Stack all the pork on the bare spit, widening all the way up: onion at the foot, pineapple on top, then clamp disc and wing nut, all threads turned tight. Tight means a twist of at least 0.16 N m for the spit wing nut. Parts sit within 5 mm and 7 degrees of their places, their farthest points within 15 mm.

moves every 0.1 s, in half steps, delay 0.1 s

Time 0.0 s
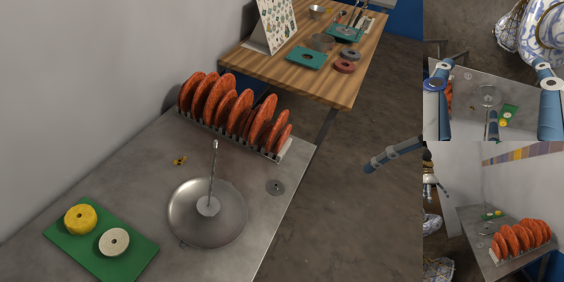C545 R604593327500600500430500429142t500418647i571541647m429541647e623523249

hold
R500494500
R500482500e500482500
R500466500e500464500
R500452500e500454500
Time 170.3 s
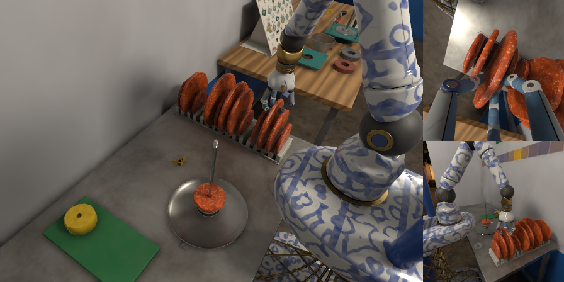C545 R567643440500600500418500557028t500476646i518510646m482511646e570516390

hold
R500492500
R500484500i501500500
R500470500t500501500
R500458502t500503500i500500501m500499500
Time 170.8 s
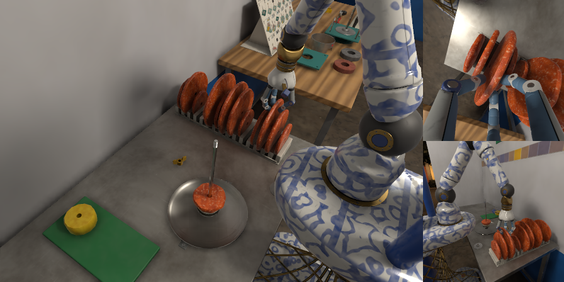C545 R567640439500600500418500557029t500476647i518511646m481512646e571515389

R493444507t500504499i496498499m504497499
R479436514502500502500t500502500i499500500m500499500
R458436526t500504498i494497497m505497498
R439442539502500502500t500500501i501501501m499501501
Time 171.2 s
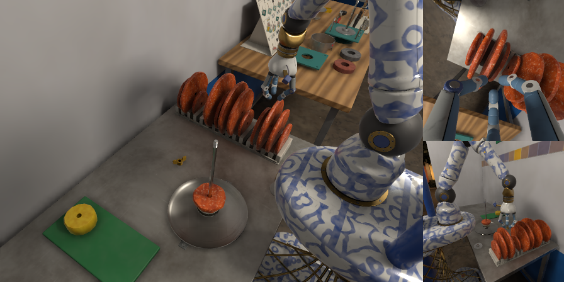C545 R564629442499600501418499557024t500479646i517510646m483510646e574511383

R421452552503498505500i502501501
R407462557503498507500t500498501
R401474560503500507500
R396480563505500507500m499500500
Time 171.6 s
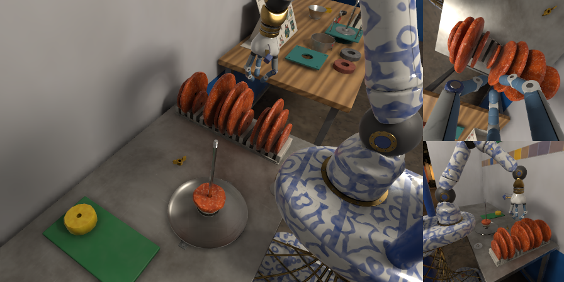C545 R548619453496600502417496556025t500479647i518510647m483510646e570513384

R394486565505498507500
R394490565505498507500
R395498565505500507500e447560543
R400504562505500507500e451566543
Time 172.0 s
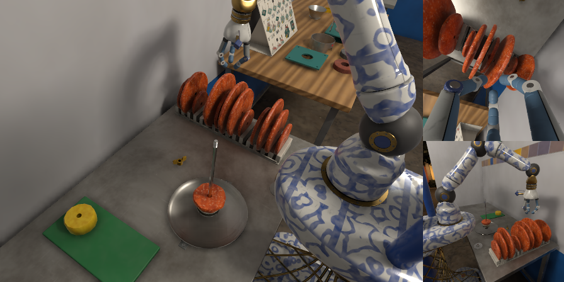C545 R526616466493600505417492555026t500479646i518511647m482510646e560522392

R407514557506498509500e459568545
R418524553506498509500
R439530543506500509500
R457532532505500507500
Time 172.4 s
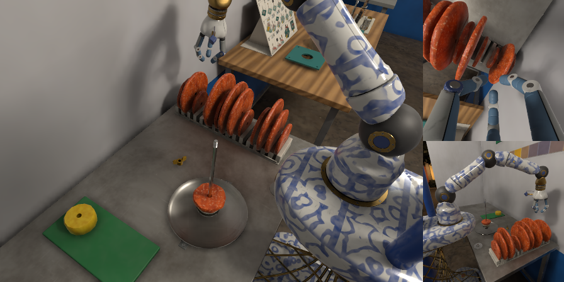C545 R507619478488599508417486554026t500479646i518511647m482510646e550537401

R478524518503500505500
R492516509
R500506502502500502500
R500502500
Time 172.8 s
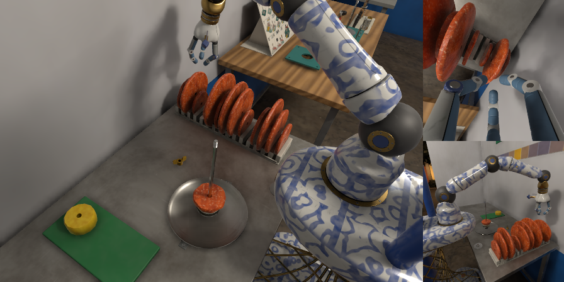C545 R503624482486599509418483554026t500479646i518511647m482510646e548544405

hold
hold
hold
R502506500
R502514502
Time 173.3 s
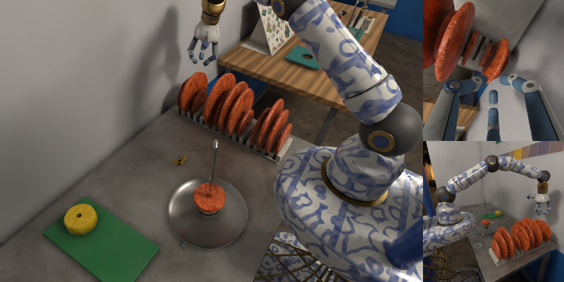C545 R503624482485598509418483554026t500479646i518511647m482510646e548544405

R502526502
R502536502
R502542502
R501542504
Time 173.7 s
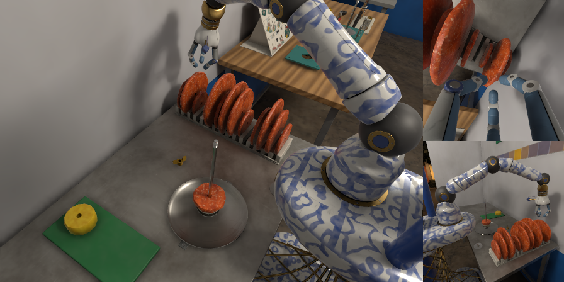C545 R503629482485598509418483554026t500479646i518511647m482510646e548545406

R502544502
R500546502
R500550500
R500554500
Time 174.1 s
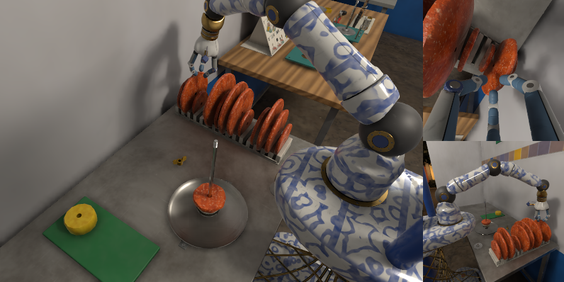C545 R503638483486599509418483554026t500479646i518511647m482510646e547549408

R500556500
R500556500
R500554500
R500556500
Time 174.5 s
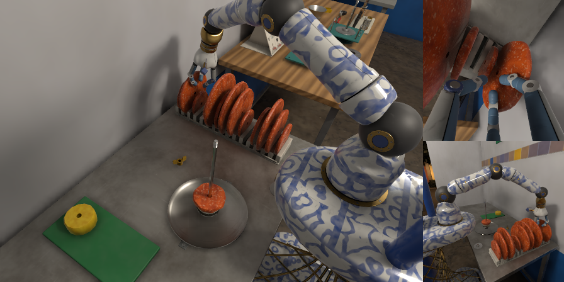C545 R503650483486599509418483554026t500479646i518510647m482510646e545555410

R500552500
R500548500
R498536500
R500528500m501502500
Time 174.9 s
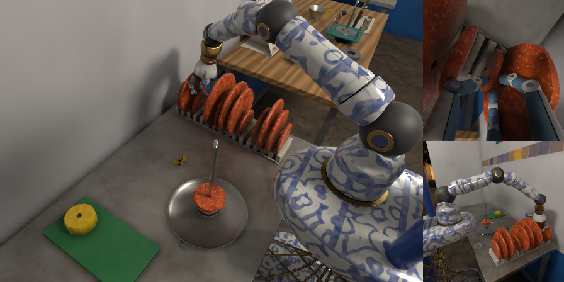C545 R503660483485598510418482554025t500480646i519509647m481509646e544561413

R500518502i499502500
Ri499503500
Rt500498501
Rt500504500i495499500m504499500
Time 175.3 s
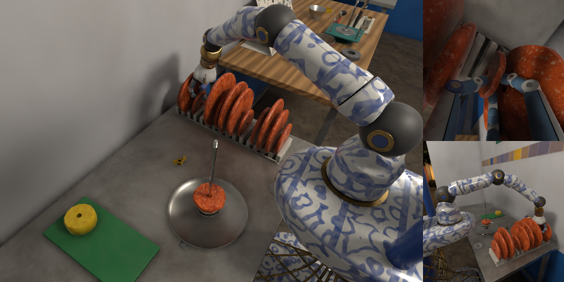C545 R503664483485598510418482554024t500481646i519509647m482509646e544563413

R498504500
Rt500505500i495499500m504499500
Rt500499500i495498500m505498500
Ri495497500
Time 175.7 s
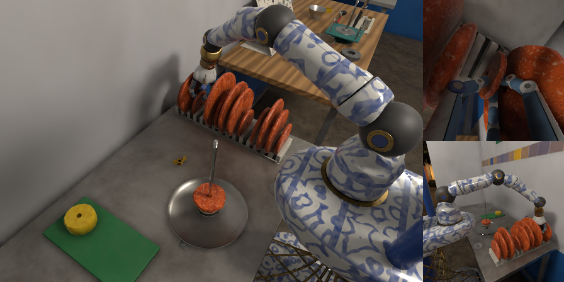C545 R503664483485598510418482554019t500483647i515508647m484509647e544563413

Ri494497500m505497500
Ri494497499m505497499
Ri494496499m506497500
Ri494496499m506497499
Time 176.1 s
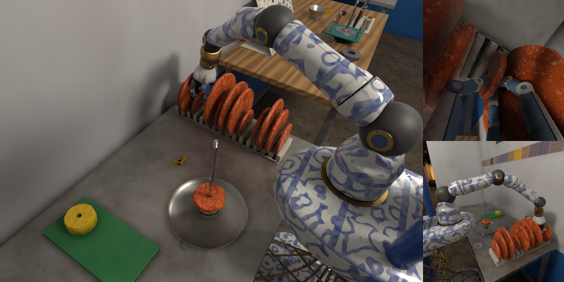C545 R503664483485598510418482554014t500481647i511507648m488507647e544563413

Ri494496499m506497499
Ri497497499
Rt500509496i489493492m510493493
Rt500517492i481488485m519488486
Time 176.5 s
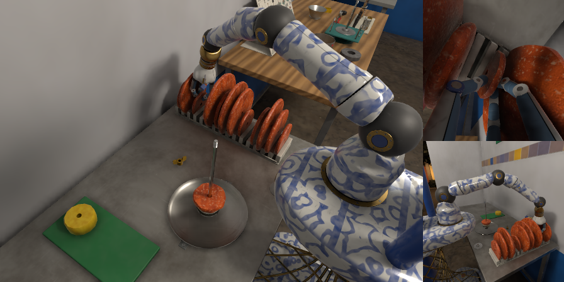C545 R503664483486598510418483554009t500480647i507505648m492505648e544563413

Rt500522489i475485479m525485480
Rt500521489
Rm523486481
hold
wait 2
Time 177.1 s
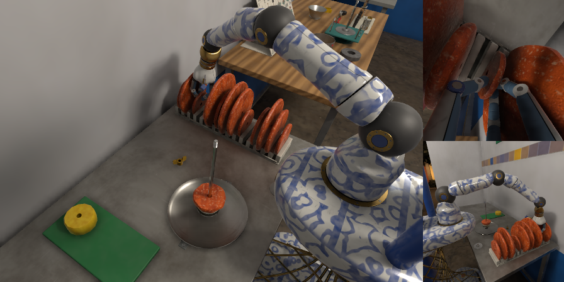C545 R503665483486599509418483554005t500482646i505504646m494504646e544563413

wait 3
R500492500
R500486500
R500474500
R500464500
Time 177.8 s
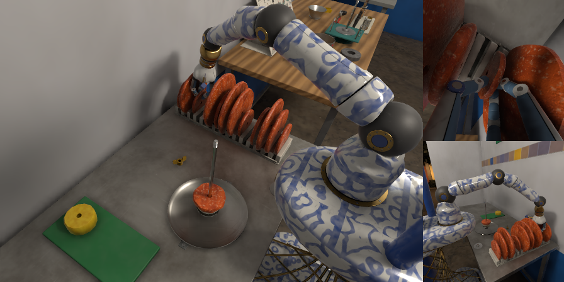C545 R503663483486599509418483554005t500482646i505504646m494504646e544562413

R500450500
R498440498
R491430486e497458475
R481426470
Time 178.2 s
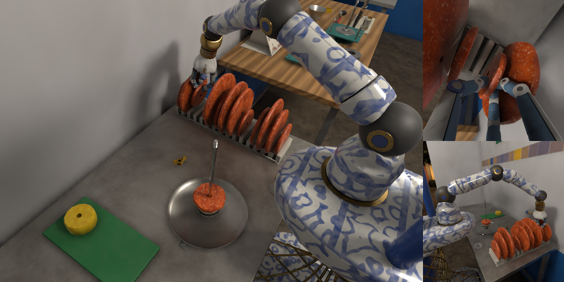C545 R503652482486598510418483554004t500482646i505504646m494504646e545556411

R467420449
R458418433500500500500
R452418421500498502500
R453420417497496504500
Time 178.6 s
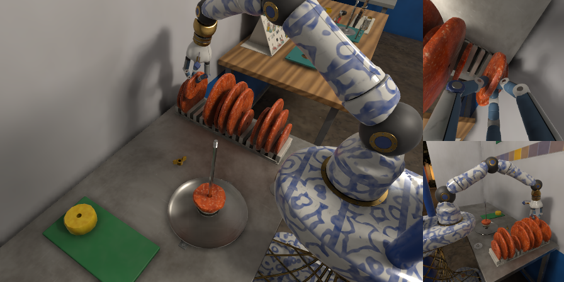C545 R495636471485598510418482554004t500482646i505504646m494504646e543545402

R463422417494490509500
R475426420493484517500
R491432423489476526500
R504438425488470532500
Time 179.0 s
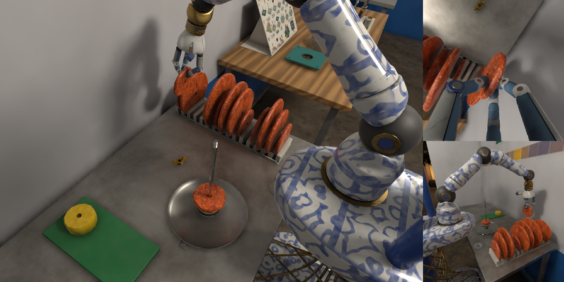C545 R488620454475597505415476547004t500482646i505504646m494504646e547531391

R515440425485466534500
R521442423485466534500e572450488
R524444417485468536500
R529448416485468536500
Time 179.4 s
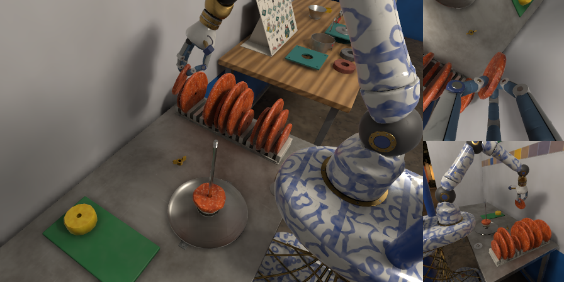C545 R490608437453588489414458530004t500482646i505504646m494504646e562518387

R534452419485468534500
R536456419485466536500
R536462419485466536500
R538466422484466538500
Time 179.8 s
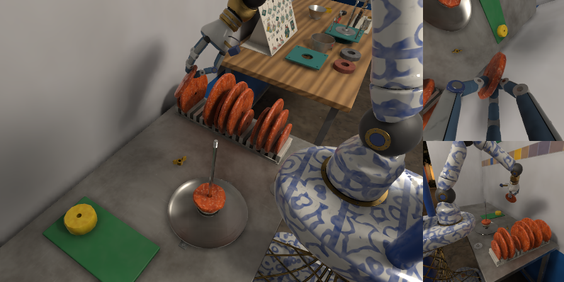C545 R496598419438572469422440516004t500482646i505504646m494504646e575511383

R539472426484464538500
R539476428484464538500
R536482430484464538500
R534488431484464538500
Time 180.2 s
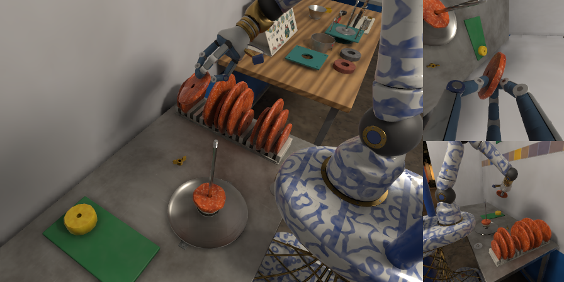C545 R504592402432551447437422506004t500482646i505504646m494504646e581509382

R533494435484466538500
R533500435484466538500
R530506439484464538500
R526514442484464538500
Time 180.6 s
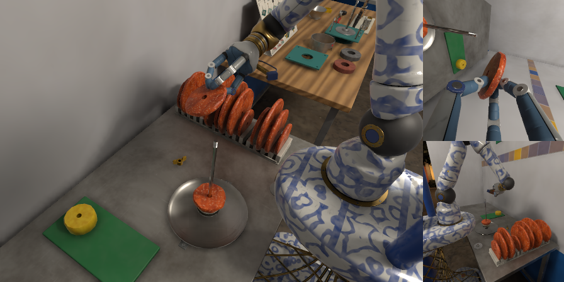C545 R511590387437528427459409501004t500482646i505504646m494504646e581511388

R520522449484466538500
R515528456484466538500
R507536465485466536500e448570567
R501542474485468534500e446578565
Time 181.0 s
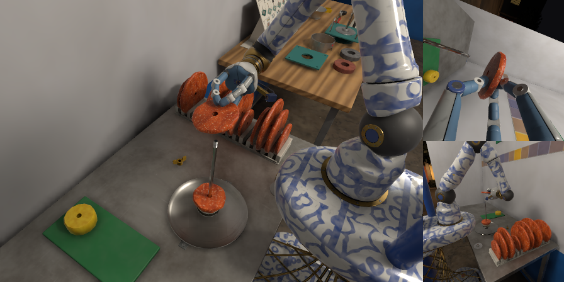C545 R515594376453504412484401504004t500482646i505504646m494504646e575521400

R498542479488474528500e462574560
R496536487491480523500e484564552
R497522493495488513500e497544536
R498512498499494506500e504524521
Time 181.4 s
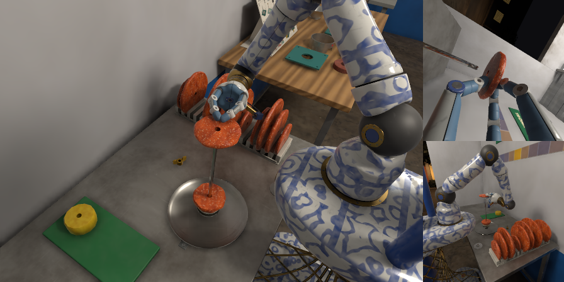C545 R515602372470490405502401510004t500482646i505504646m494504646e567536413

R500506500
R500502500
hold
hold
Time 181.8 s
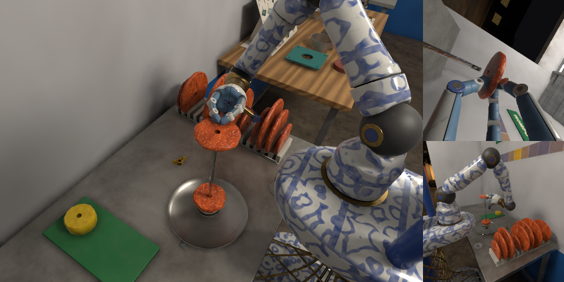C545 R515603372472489405503401510004t500482646i505504646m494504646e567539416

hold
R500502500
R500504500
R500506500
R498508500
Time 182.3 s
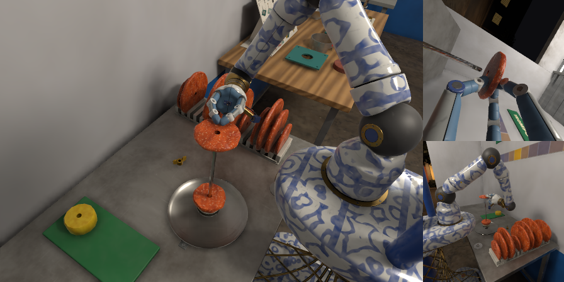C545 R515604372472489405503401510004t500482646i505504646m494504646e567539416

R498510500
R500512500
R500512500
R500512500502500500500
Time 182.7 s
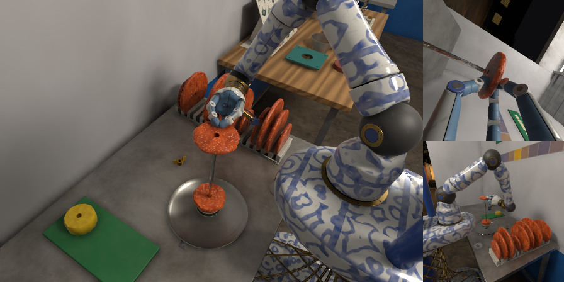C545 R514606372472489405503401510004t500482646i505504646m494504646e566541417

R500508500504500499500
R500502500509500498500
R500500500513500494500
R500502498520500494500
